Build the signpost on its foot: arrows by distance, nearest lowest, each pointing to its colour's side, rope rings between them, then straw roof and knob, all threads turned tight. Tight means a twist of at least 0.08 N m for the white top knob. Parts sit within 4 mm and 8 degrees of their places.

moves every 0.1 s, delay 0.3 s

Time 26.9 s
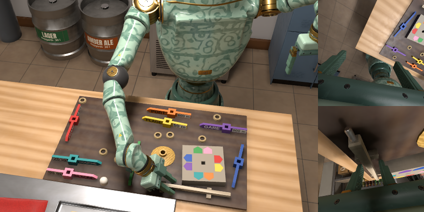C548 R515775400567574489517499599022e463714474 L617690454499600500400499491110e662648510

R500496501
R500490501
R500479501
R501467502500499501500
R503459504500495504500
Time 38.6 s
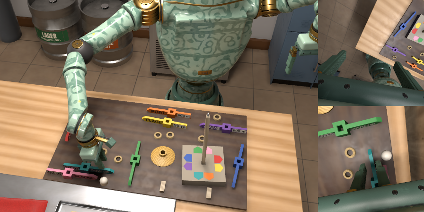C548 R453765417521598497486500401023e432699491 L617690454499600500400499492110e662648510

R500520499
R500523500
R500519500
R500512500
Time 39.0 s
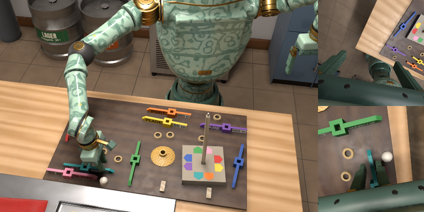C548 R453769417521598497486500401023e433700490 L617690454499600499400499491110e662648510

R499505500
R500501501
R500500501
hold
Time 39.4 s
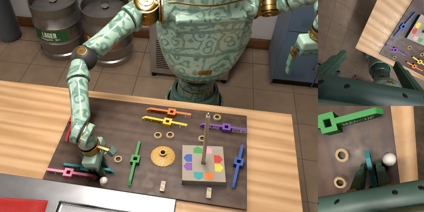C548 R453776417521598497486500401023e435704489 L617690454499600500400499491110e662648510

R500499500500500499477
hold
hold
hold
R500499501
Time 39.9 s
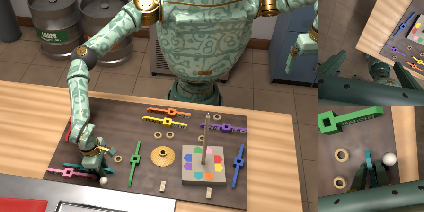C548 R453777417522598497486500401010e435705489 L617690454499600500400499491110e662648510

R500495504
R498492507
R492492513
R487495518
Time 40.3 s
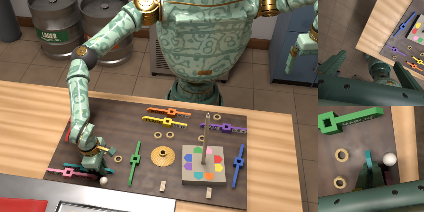C548 R453776417522597497486500401009e435705489 L617690454499600500400499491110e662648510

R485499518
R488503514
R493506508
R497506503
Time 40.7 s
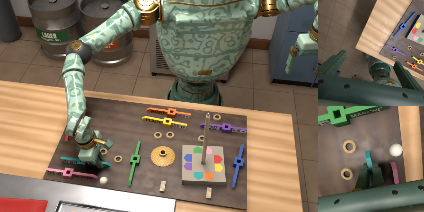C548 R448774424522597497486500401009e428702496 L617690454499600500400499492110e662648510

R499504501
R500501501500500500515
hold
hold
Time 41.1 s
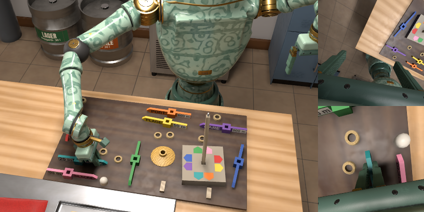C548 R446776426522597497486500401009e427703498 L617690454499600500400499491110e662648510

hold
hold
R500494500500501500500
R498486501500501500510
R490479502500500498500
